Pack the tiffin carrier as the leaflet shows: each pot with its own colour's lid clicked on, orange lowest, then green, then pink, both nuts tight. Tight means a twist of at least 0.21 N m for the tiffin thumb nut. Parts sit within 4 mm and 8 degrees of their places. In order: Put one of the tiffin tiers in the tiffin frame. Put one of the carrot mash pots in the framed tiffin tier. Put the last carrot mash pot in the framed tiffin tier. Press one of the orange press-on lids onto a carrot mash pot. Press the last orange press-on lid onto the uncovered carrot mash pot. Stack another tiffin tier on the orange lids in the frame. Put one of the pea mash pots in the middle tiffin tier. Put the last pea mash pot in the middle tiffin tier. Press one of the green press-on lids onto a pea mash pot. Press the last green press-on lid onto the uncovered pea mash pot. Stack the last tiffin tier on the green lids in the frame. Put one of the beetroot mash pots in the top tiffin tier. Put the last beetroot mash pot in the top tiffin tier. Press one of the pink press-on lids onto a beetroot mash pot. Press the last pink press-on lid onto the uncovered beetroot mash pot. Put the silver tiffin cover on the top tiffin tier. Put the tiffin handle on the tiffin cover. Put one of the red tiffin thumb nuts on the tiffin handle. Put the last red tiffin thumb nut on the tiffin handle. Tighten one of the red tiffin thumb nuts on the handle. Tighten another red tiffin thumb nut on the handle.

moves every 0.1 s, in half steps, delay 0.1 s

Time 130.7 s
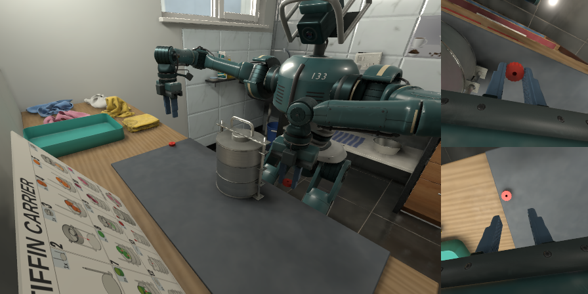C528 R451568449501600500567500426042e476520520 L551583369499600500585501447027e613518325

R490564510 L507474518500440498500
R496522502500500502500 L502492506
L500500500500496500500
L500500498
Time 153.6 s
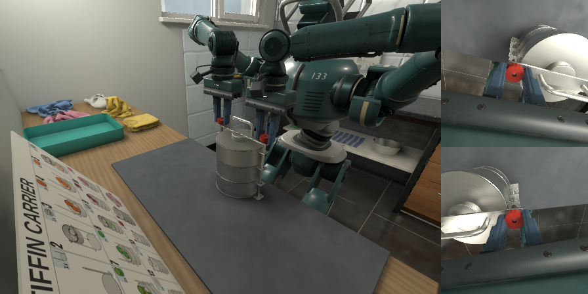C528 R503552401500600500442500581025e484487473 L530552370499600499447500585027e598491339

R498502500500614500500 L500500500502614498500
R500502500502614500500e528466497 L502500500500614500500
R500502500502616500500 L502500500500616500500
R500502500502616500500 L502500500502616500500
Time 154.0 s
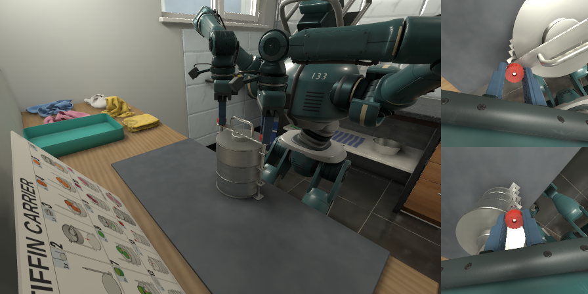C528 R502552400500600500521500598025e490480473 L530552370499600499527501596027e598497336

R500502500502616500500 L500500500500614498500e494522490
R500502502502614502500 L500500500500614498500
R500502502502614502500 L500502500500616498500
R500502502502598500515 L500502500502598500514e496518494
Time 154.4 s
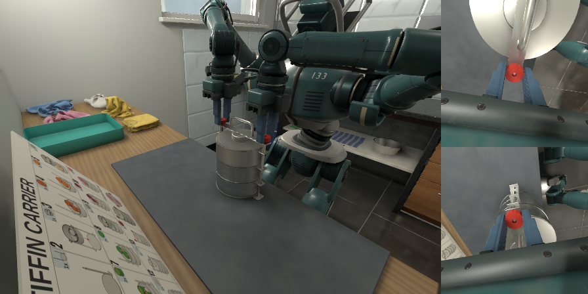C528 R502552400500600500587500550025e497473471 L530552370499600499590501544027e596502334

R500502502502522500510 L500500500502522500508
R500500500500438500500 L500500500500438500500
R498500500500394500500e466528505 L500500500500394498500
R498500500500394500500 L500500500500394500500
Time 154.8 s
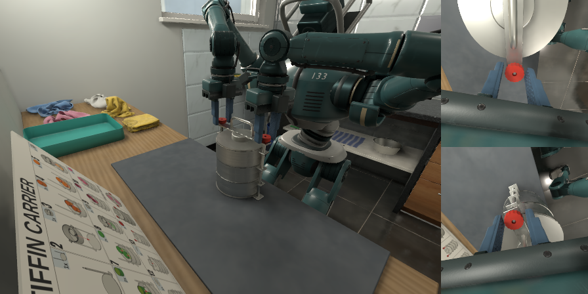C528 R502553401500600500574500568035e495475472 L530552370500600500578500563035e597500335

R500498498500430500500 L500500500500430500500
hold
R500500500500496500500 L500500500500496500500
L500500500
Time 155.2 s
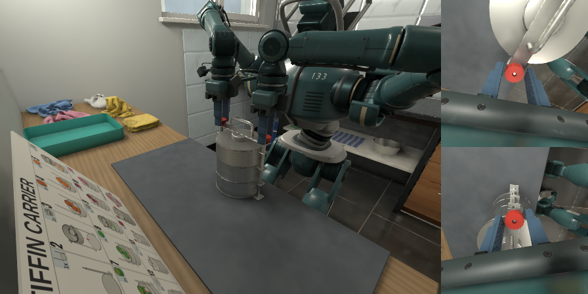C528 R502552400500600501549500587035e492478472 L530552370500600500555500584035e597499335

R500500500500492500500 L500500500500492500500
R500500500500454500500 L500500500500454500500e502484508
R500498500500412500500 L500500500500412500500
R500500500500390500500 L500498500500390500500
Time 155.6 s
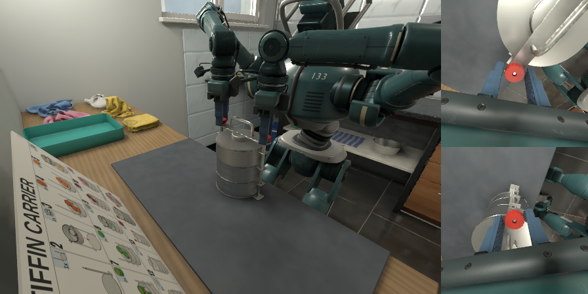C528 R502552400500600501519499598035e490480472 L530552370500600500525500597035e598496336

R500500500498386500500 L500500500500386500500
R500500500500386498500e476528501 L500500498498386500500e507470516
R500500500500386500500 L502500500498386500500
R500500498500386500500 L502500500500386500500
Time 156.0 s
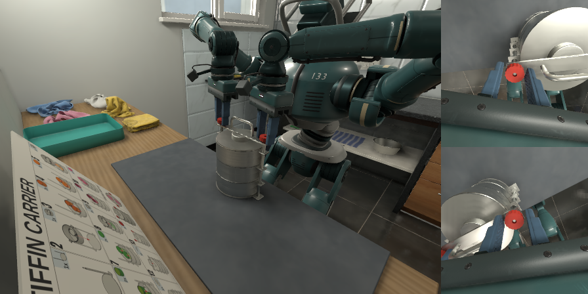C528 R502552400500600501440500580035e484487472 L530552370500600499445500584035e599491339

R500500500500386500500 L500500500500386500500e505470520
R500500500500386500500 L500500500500384500500
R500500502500386500500e484524499 L500498500498384500500
R500500500500384500500 L500500500500386500500
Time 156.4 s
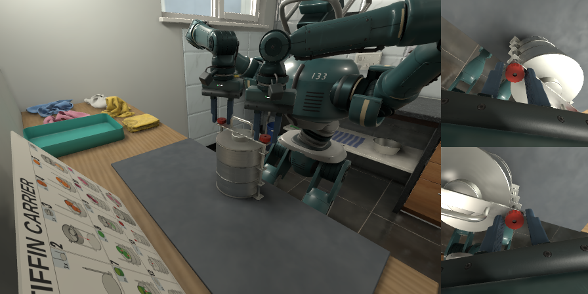C528 R502552401500600501400500509035e480493472 L531552370500600500401500515035e600484344

R500500500500386500500 L500500500500388500500
R500500500500386498500 L500500500500384500500
R500500500500386500500e490522496 L500498500498384500500e502464538
R500500500500384500500 L500500500498386500500
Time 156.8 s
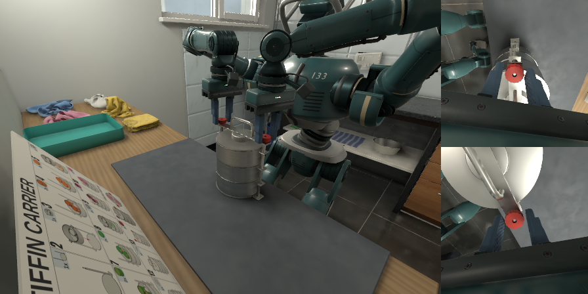C528 R502552400500600501426500433035e477499471 L530552370500600500422500437035e600478350

R500500500500400500486 L500500500500400500500
R498500498500478500500 L500500500500478500500e500490510
R500502500500564500500e508482502 L500500500500564500500
R500500500500608500500 L500500500502608500500
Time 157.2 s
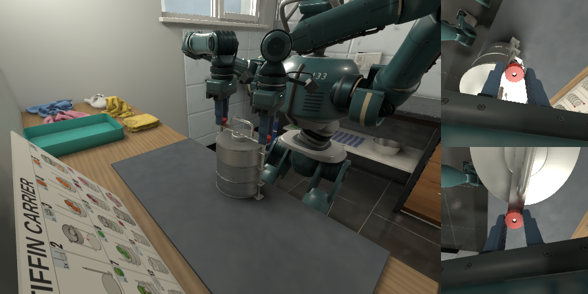C528 R502552401500600501441500419026e477500471 L530552370500600500436500423035e600476352

R500500498500616500500 L500500498502614500500
R500500498500614500493e514472503 L500500498500614500500
R500500498500614500504 L500500500500616500486
R500500498500614500500 L500502500500614500500e497528476
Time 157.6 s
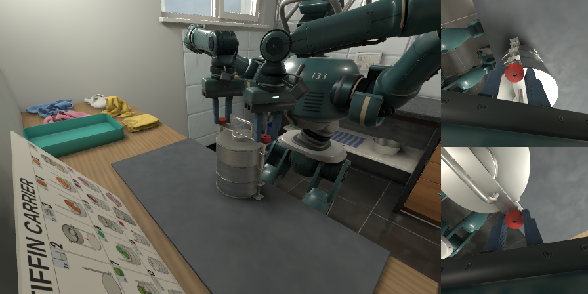C528 R502552401500600501401500490025e479494472 L531552370500600500400500496031e600483345

R500502500500616500500 L500502500500614500500
R500502500500614500500 L502502500500614500500
R500502498500614500500e520470501 L502502500500616498500
R500502498500616500500 L502502500500616498493
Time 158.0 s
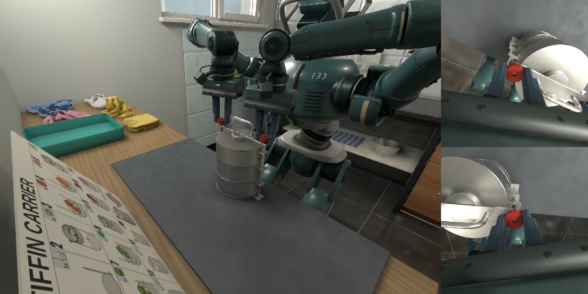C528 R502552401500600500426500567025e483489472 L530552370500600500431500572025e599489340

R500502500502614502500 L502502500500614498504e497526484
R500502500502614500500 L502502500502614498500
R500502500500614500500 L502502500502614498500
R500502500502614500500e532464497 L502502500500614498500e496524488
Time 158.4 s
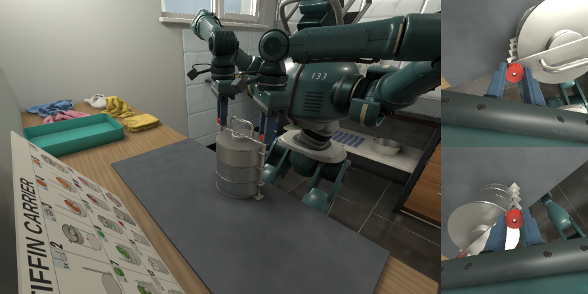C528 R502552400500600500500500600025e487483473 L530552370500600500506500600025e598495337

R500502500502614500500 L502502500500614500500
R500502500502616502500 L502502500500616500500
R500502500502614502500 L502502498500616498500e496522490
R500502500502614500500 L502502498500614498500
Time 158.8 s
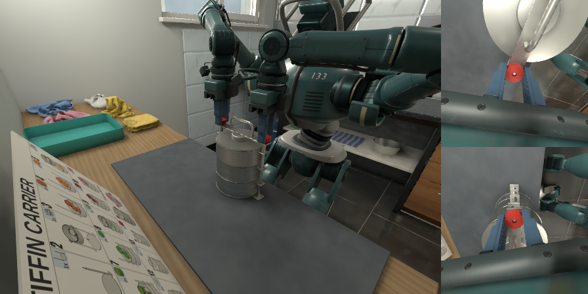C528 R502552400500600500574500567025e495475472 L530552370499600500579501562025e597500335

R500502500500600500515 L502502498500598498514
R500502500500522500510 L502502498500522498510
R500500500500436500500 L502502498500438500500e504484506
R500500500500394500500 L498500502500394500500
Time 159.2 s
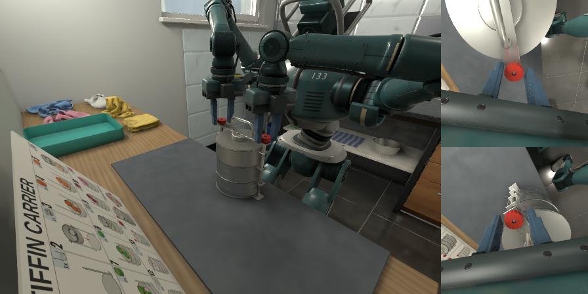C528 R502553400500600500586500551040e497474471 L530552369499600500589501546035e597502334

R500500500500386500500 L500500502500384500500
R500500500500384500500 L500500500500384500500
R500500500500386500500 L500500498500386500500e507472514
R500500500500384500500e474530501 L500500500500386500500
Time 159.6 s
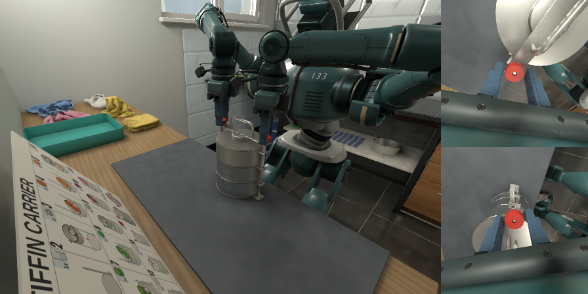C528 R503553400500600501520499598035e489481472 L530552370500600500526500597035e598497336

R500500500500384500500 L500498500498384500500
R500500500500386500500 L500500500498386500500
R500500500500388500500 L500500500500386500500
R500500500500386498500e480528499 L500500500500386500500e507470518
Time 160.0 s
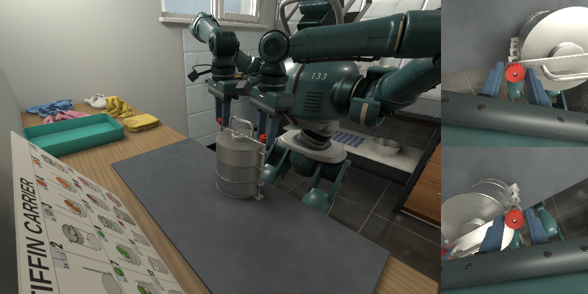C528 R502553400500600501440499580035e483488472 L530552370500600500445500584035e599491339

R500500500500392498500 L500500500500392500500
R498500500498432500500 L500498500500432500500
R500500500500474500500 L500500500500474500500
R500500498500496500500
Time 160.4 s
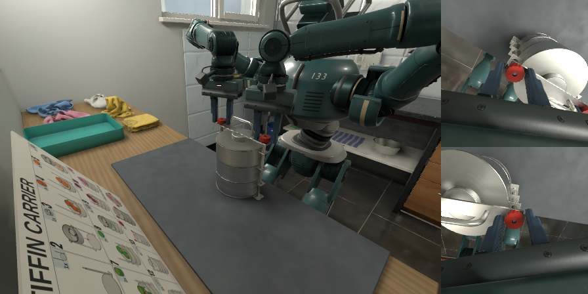C528 R502552401500600501408500540035e481491472 L530552370500600500411500546035e599487342

hold
R500500500500494500500 L500500500500494500500
R500500500500454500500 L500498500500454500500
R500500500500412500500 L500498500498412500500
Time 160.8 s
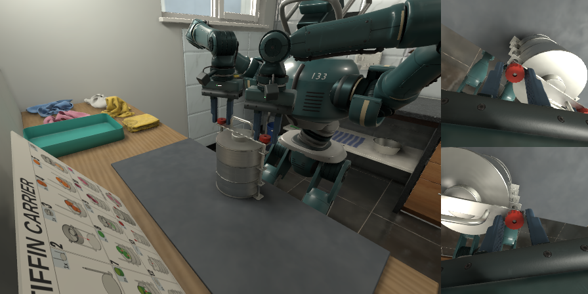C528 R502552400500600501404500528035e480493472 L530552370500600500406500534035e599486342

R500500500500390500500e488522496 L500498500498390500500
R500500500500386500500 L500500500500386500500
R500500500500386500500 L502500500500386500500e503464532
R500500500500386500500 L500500500500386500500
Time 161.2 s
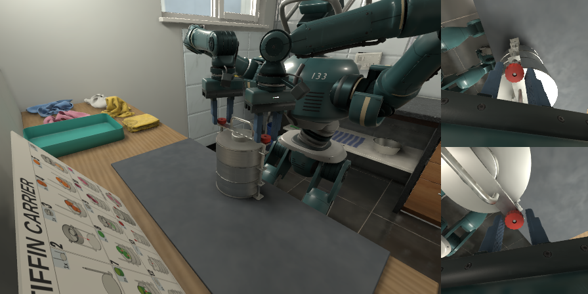C528 R502552400500600501414500449035e478498471 L530552370500600500411500454035e600480348

R500500502500386500500 L500500502498386500500
R500500500500400500486e492518498 L500500500500400500486
R500500500500478500500 L500500500500478500500e500490512
R500500500500562500500 L500500500500562500500
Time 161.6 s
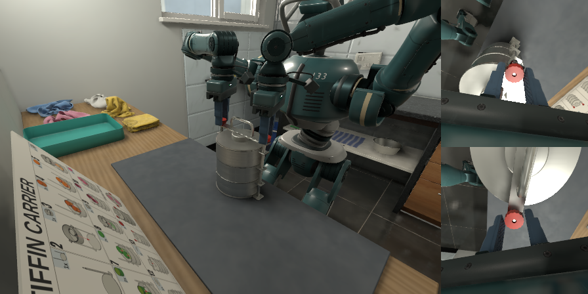C528 R502552401500600501455500411026e476501471 L530552370500600500450500413026e600474354

R500500500500606500500 L500500500500606500500
R500500498500614500492e512474504 L500500500502614500500
R500500498500616500500 L500500500502616500493
R500500498500616500500 L500500502500616500504
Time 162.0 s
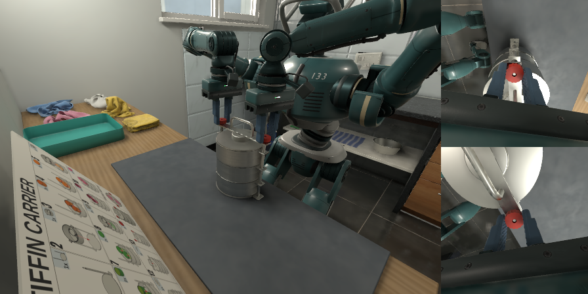C528 R502553400500600501405500469026e478496471 L530552370500600500403500475025e600481347

R500500500500616500504e514472503 L500500502500616500500
R500500500500616500500 L502500502502616500500
R500500500500616500500 L502500502502616498500e497528480
R500500500500616500500 L502500502502616498500
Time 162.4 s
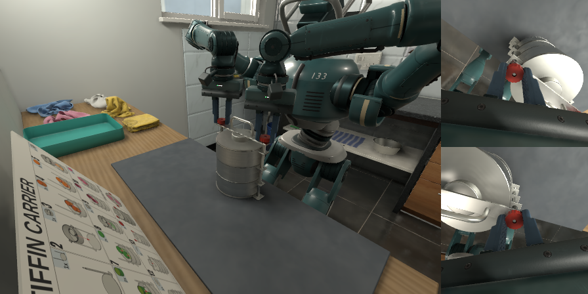C528 R502553400501600501414500551025e481491472 L530552370500600500417500556025e599488341

R500502500500614502500e522466501 L502500502502614498500
R500502500500614502500 L502500500500614498500
R502502500500614500500 L502500500500614500500
R502502500502614500500 L502500500500616500500e497526486
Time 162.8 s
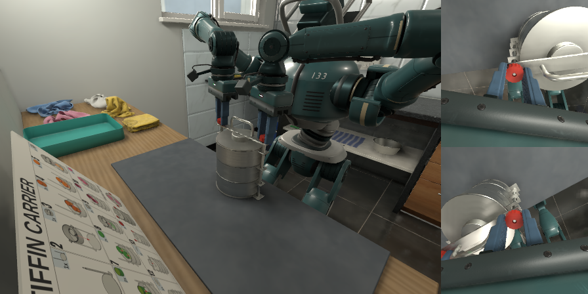C528 R502552400500600500480500598025e486484473 L530552370499600500485500599025e598494337

R502502500502614500500e532466497 L502502500500616498500
R502502500500616500500 L502502500500614498500
R502502500500616500500 L502502500502614498500
R502502500502614500500 L502502498502614498500e498522490
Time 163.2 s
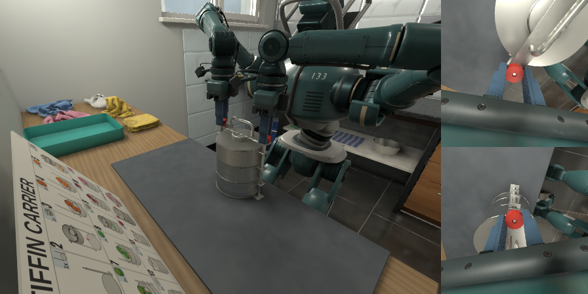C528 R502552400500600500559500580025e492477472 L530552370499600499564501577025e597499335

R502502500502614500500 L502502498500614500500
R502502500502598500515 L502502498500600500515
R502502500500522500510 L502502498500522500510
R500500500500438500500 L500500498500438500500
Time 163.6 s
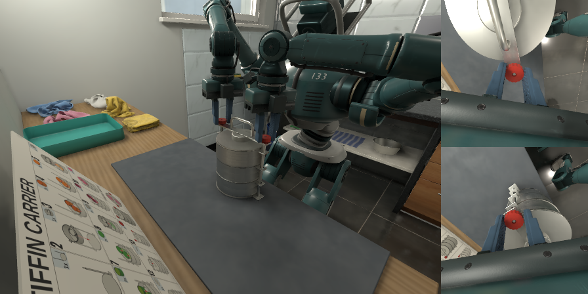C528 R503553400500600500593500536035e498473471 L531552370499600500595501530035e596503334

R498500500500394500500 L498498502500394500500e504474510
R498500500500384500500 L500500502500384500500
R500500500500384500500 L500500500500384500500
R500498500500386500500e472530503 L500500500500386500500e506474512
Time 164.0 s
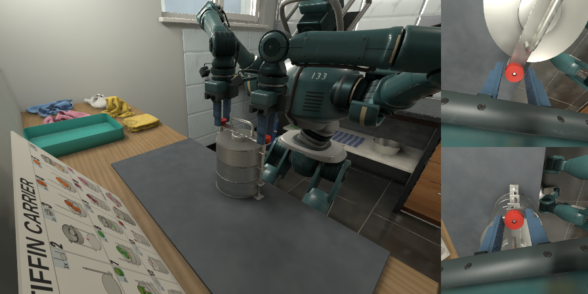C528 R503553400500600500539500592035e490480472 L531552370500600500545500589035e597498335

R500500500500386500500 L500500500500386500500
R500500500498386500500 L500500500500386500500
R500500500500384500500 L500500500498386500500e505470516
R498500500500386500500 L500500500498384500500
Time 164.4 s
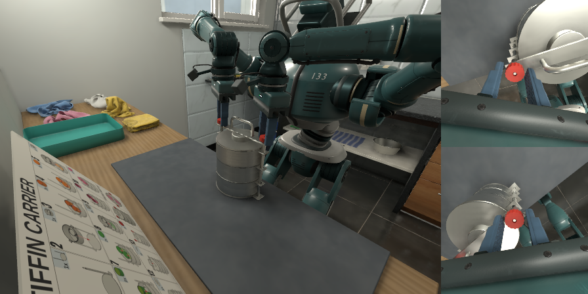C528 R503553400500600500458500591035e484487472 L530552370500600500464500593035e598492338

R500500500500388500500e482526499 L502500500500386500500
R500500500500386500500 L500500500500386500500
R500500498500384500500 L500498500500386500500
R498500500500386500500 L500498500498386500500e505466526
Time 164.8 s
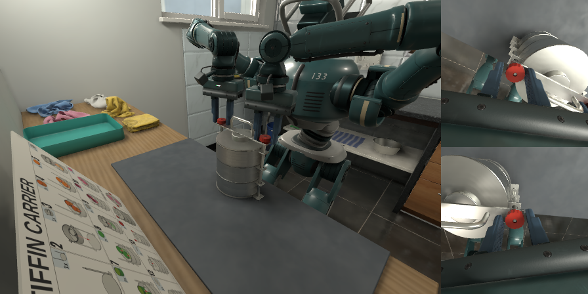C528 R502553400500600501405499530035e480493472 L530552370500600500407500536035e599487342

R500500500500386500500e488522496 L500500500498384500500
R500500500500386500500 L500500500500384500500
R500500500500386500500 L500500500500386502500
R500500500500384498500 L500500498500386500500
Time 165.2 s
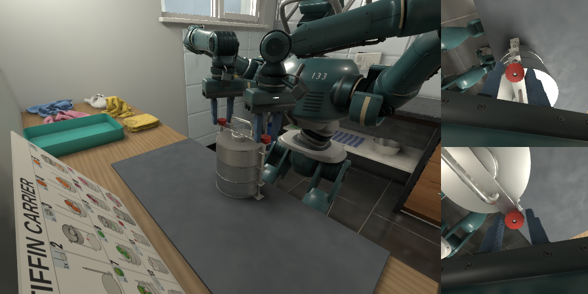C528 R502553400500600501414500450035e477498471 L530552370500600500411500455035e600480348

R500500500500384500500e492520496 L500500500500386500500
R500500500500394500500 L500500500500394500500e498464542
R500500500500432500500 L500500500500432500500
L500498500500474500500
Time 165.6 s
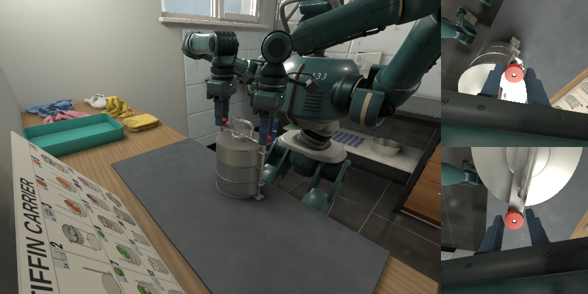C528 R502553400500600500467500405035e476502471 L530552370500600500462500408035e600473355

hold
hold
hold
hold
R500500500500546500486 L500502500500546500486
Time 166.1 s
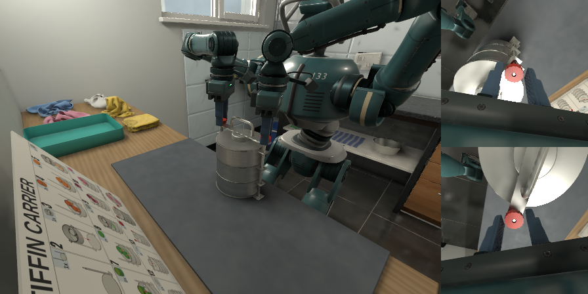C528 R502553400500600500469500405035e476502471 L530552370500600500463500407035e600473355

R500500500500592500500 L502502498500594500500
R502500500500614500500 L502502498500614500500
R502500498500614500500e512472504 L500500498500616500500
R500500498500616500500 L498500500500616500500
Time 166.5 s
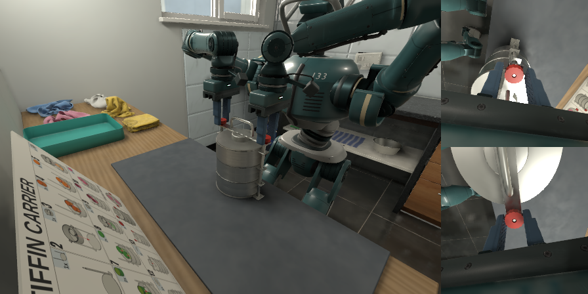C528 R502553401500600501419500442027e477498471 L531552370500600500415500447035e600479348

R500500498500616500500 L498500498500614500500
R500500498500614500490e514474503 L496500500500614500500
R500502498500614500500 L498500500500614498500
R500502498500616500500 L498500500500614500500e493526482
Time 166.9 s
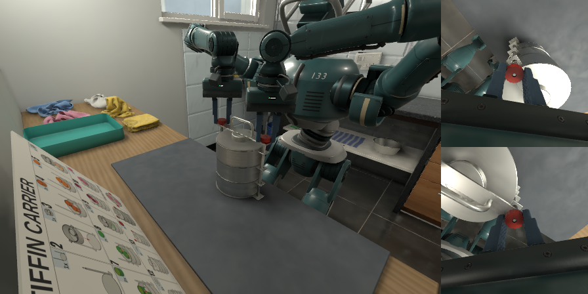C528 R502553401500600501402500521027e480493472 L530552369500600500404500527026e599487342

R500502498500614500500 L498502500500614500492
R498502498500614500500e522468501 L498502502502616500500
R498502498500614500500 L498502502502616498500
R498502500500614500500 L498502502500614500500e494524488
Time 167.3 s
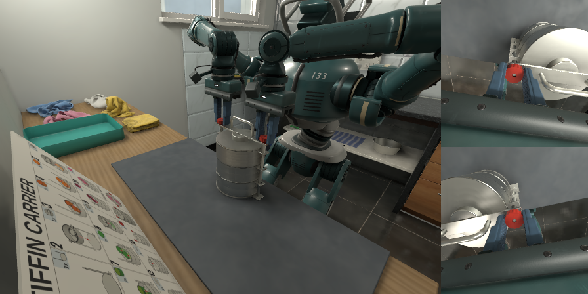C528 R503553401500600500450500587027e484486473 L530552370500600500456500590026e598493338

R498502500502616500500 L498502502502614500500
R498502500502616502500 L500502502502614500500
R498502500502614502500 L500502502502614500500
R498502502502614500500e536464497 L500502502500614500500e496522490
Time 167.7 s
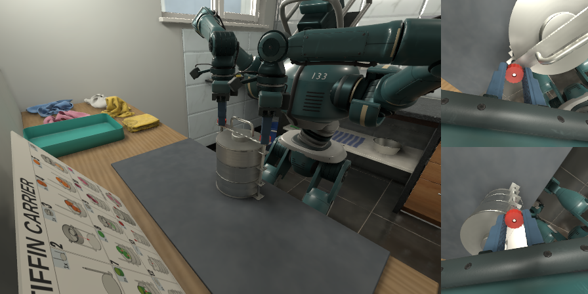C528 R503553400500600500531500595027e490480472 L530552370500600500537501593026e597498336

R498502502502616500500 L500502502500616500500
R500502502500616500500 L500502502500614500500
R502502500500602500515 L500500502502600498514
R502500500500522500509 L500500502502522498509e498500500
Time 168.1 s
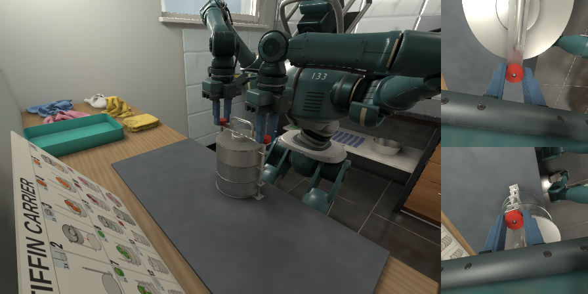C528 R502553400500600500591500542026e498473471 L530552370499600499593501536026e596503334

R500500500500438500500 L500500500500440500500
R498500500500394500500 L500500498498394502500
R498500500500386500500 L500502498500386500500
R500498498500384500500 L500500498500386500500e506472512
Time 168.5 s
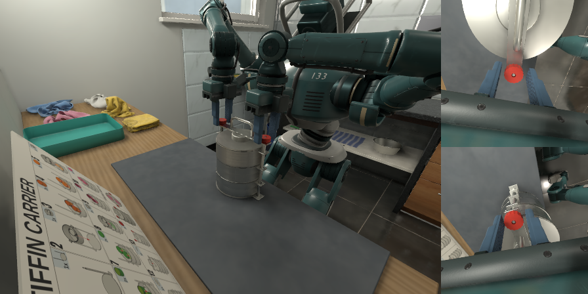C528 R502553401500600500566500575035e491478472 L530553370499600499570501571035e597500335

R500500500500384500500 L500498500500386500500
R500500500500386500500e474530501 L500498500500384500500
R500500500500386500500 L500500500500384500500
R500500500500386500500 L500500498498386500500
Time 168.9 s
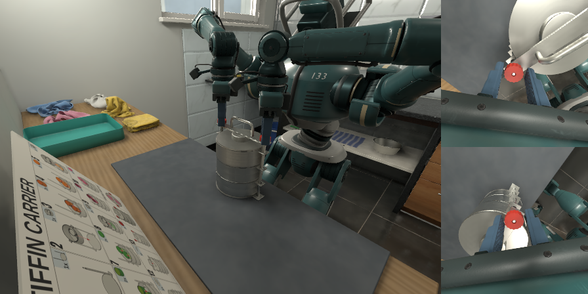C528 R502553400500600500488500599035e485485472 L530552370500600500494500600035e598494338

R500500500500400500486 L500500500498400500486e505472516
R500500500500478500500 L500500500500478500500
R500500500500554500500e514482501 L500500502500554500500
R500500500500560500500 L500500500500560500500
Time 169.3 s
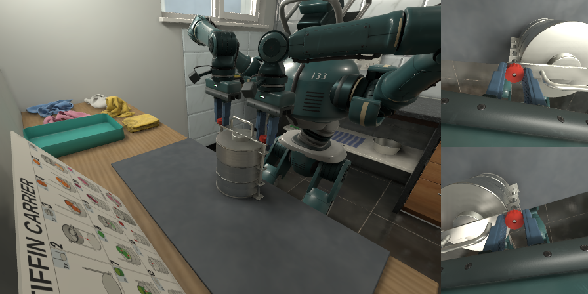C528 R502553400500600500450500587026e484487472 L530552370500600500456500590026e598492339

L500500500500528500500
R500500500500506500500 L500500500500508500491
R500500500500502500492
R500500500500508500500 L500500500500508500500
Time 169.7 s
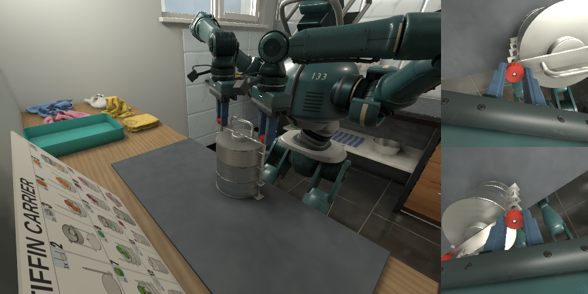C528 R502553400500600500468500595026e485486473 L530552370500600499474500597026e598493338

R498500500500540500500 L498500502500540500500
R498498500500576500500 L498500502500576500500
R500498502500594500500 L498500502502594500500e496518490
R500498502500596500500 L500500502502598500490
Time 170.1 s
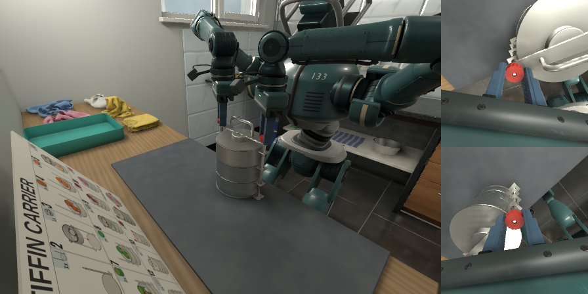C528 R502553400500600500503500600027e487483473 L530552370500600499509501600028e597496337

R500500502502596500500 L500500502500598500490
R500500502502596500500e532468495 L500500502500596500500
R500500502500596500500 L500500502500596500500
R502500500500590500490 L502500502500592500500
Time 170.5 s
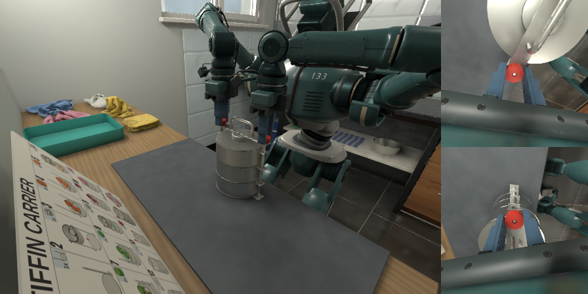C528 R502553401500600500567500575028e493476472 L530552370499600500571501571027e596500335

R502500500502560500494 L502500502500560500490
L500500502500524498490
R500500502500504500492
hold
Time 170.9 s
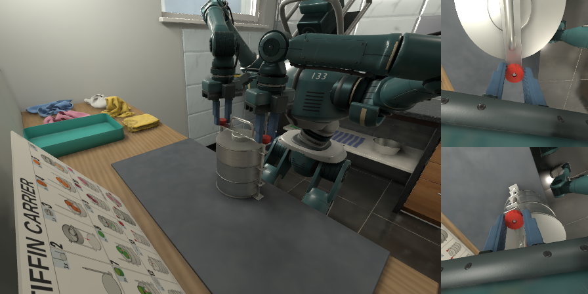C528 R502553400500600500588500547026e496474471 L530552370500600499591501542027e596502334

L500500502502500500500
hold
R500500502500498500504
hold
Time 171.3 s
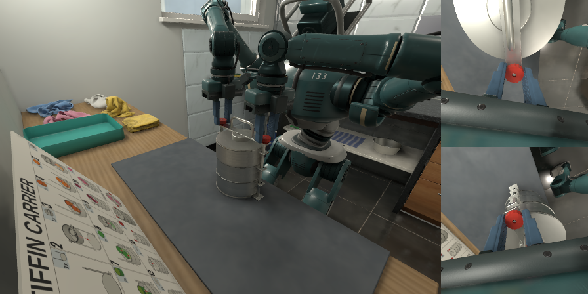C528 R502553400500600500588500547026e496474472 L530552370500600500591501542027e596502334

hold
R500498502500500500514 L500498500500500500515
R500498502500500500509 L500498500500500500508
hold
R500494500 L502496500
